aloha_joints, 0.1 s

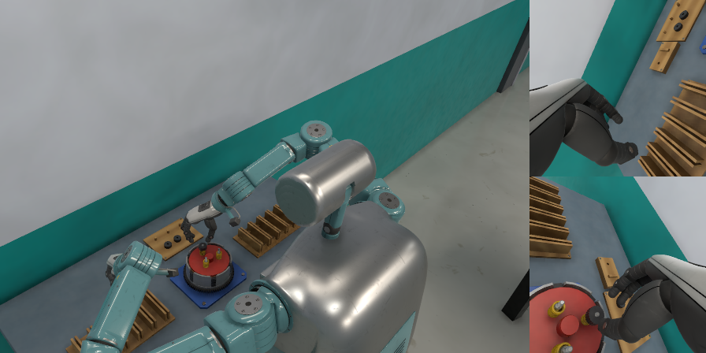R joints 108 20 -104 109 63 -54 61, 475 32 143, 0 0 -100, 76 65 0, 32, tips 15 23 124, 24 70 125, 6 70 125. L joints 84 82 -66 138 61 -78 38, 428 333 203, 7 26 -96, -97 25 -1, 21, tips 15 -22 125, 15 -72 126, 6 -43 74. Torso joints 281. Base. Camera -261 653 1142, 50 -61 -62, -72 -69 9
[1.466, 1.438, -1.155, 2.415, 1.064, -1.360, 0.656, 0.22, 0.015, -0.022, 0.125, 0.015, -0.072, 0.126, 0.006, -0.043, 0.074, 1.881, 0.347, -1.822, 1.894, 1.092, -0.944, 1.057, 0.33, 0.015, 0.023, 0.124, 0.024, 0.070, 0.125, 0.006, 0.070, 0.125, 0.281, 0.000, 0.000, 0.000]

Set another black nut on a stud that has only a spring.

[1.467, 1.439, -1.155, 2.415, 1.065, -1.360, 0.655, 0.21, 0.015, -0.022, 0.125, 0.015, -0.072, 0.126, 0.006, -0.044, 0.074, 1.855, 0.326, -1.825, 1.731, 1.142, -0.903, 0.958, 0.33, 0.016, 0.023, 0.124, 0.024, 0.070, 0.125, 0.006, 0.070, 0.124, 0.281, 0.000, 0.000, 0.000]
